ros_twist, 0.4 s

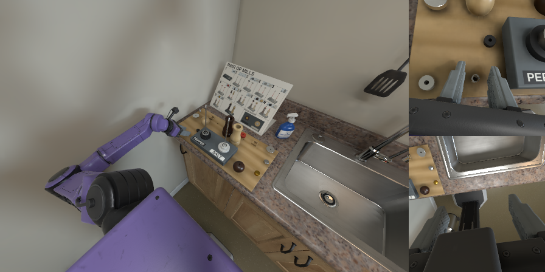R 553 -199 487, 0 0 -100, 0 -100 0, 94. L 439 479 41, 68 -14 -72, -20 -98 0, 36. Base. Head 41 49. Camera 109 52 603, 50 43 -75, 66 -75 0

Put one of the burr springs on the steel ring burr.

right_twist: {linear: {x: 0.000, y: 0.000, z: 0.000}, angular: {x: 0.00, y: 0.00, z: 0.00}}
right_gripper: {position: 0.094}
left_twist: {linear: {x: 0.000, y: 0.000, z: -0.010}, angular: {x: 0.00, y: 0.00, z: 0.00}}
left_gripper: {position: 0.036}
cmd_vel: {linear: {x: 0.000, y: 0.000}, angular: {z: 0.000}}
head: {pan: 0.00, tilt: 0.00}
